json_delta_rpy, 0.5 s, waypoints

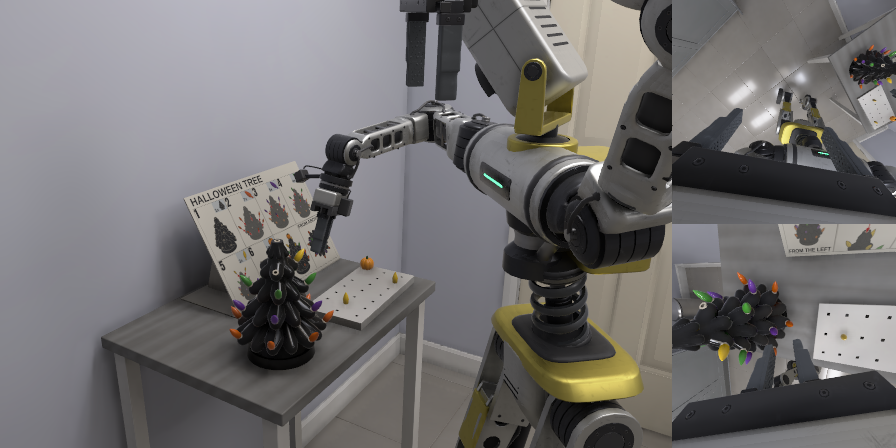R 350 -327 193, 29 19 -94, -38 -88 -29, 26. L 281 195 591, 0 0 -100, 0 -100 0, 110. Base. Camera 480 864 669, -13 -93 -34, -99 14 0

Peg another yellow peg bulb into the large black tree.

{"right": {"position": {"x": -68.9, "y": -65.6, "z": -115.9}, "rotation": {"roll": -11.2, "pitch": 16.4, "yaw": 4.4}}, "left": {"position": {"x": -0.3, "y": 0.1, "z": 0.1}}, "base": {"forward": -0.1, "left": 0.0, "turn_left": 0.0}}
